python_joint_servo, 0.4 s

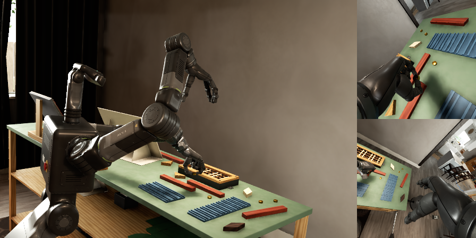R joints 136 44 -69 80 -90 115 -143, 423 -275 1361, 0 0 -100, 100 0 0, 96, tips 15 -12 123, 21 106 124, 4 106 125, -13 107 122, -28 104 102. L joints 83 20 -74 86 49 -76 52, 593 15 951, 3 -1 -100, -97 22 -3, 6, tips 18 -32 106, 18 -61 108, 7 -45 63, -10 -43 55, -22 -42 51. Torso joints 264. Base. Camera -291 -1600 1572, 43 88 -19, 90 -42 7
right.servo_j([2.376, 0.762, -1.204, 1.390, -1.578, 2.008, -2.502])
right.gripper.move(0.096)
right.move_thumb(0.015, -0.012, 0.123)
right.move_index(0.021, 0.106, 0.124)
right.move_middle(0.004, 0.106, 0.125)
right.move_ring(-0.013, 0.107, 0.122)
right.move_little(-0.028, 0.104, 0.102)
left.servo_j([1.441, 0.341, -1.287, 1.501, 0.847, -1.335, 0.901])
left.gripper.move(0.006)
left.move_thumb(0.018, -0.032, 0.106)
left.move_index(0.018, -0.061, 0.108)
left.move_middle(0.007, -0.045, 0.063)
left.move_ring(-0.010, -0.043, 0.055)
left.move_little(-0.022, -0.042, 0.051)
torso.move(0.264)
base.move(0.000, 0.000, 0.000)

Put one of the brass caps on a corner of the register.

right.servo_j([2.377, 0.763, -1.204, 1.388, -1.578, 2.009, -2.504])
left.servo_j([1.414, 0.543, -1.223, 1.492, 0.940, -1.249, 0.696])
left.gripper.move(0.000)
left.move_thumb(0.018, -0.035, 0.104)
left.move_index(0.019, -0.055, 0.105)
left.move_middle(0.007, -0.045, 0.062)
left.move_ring(-0.011, -0.044, 0.055)
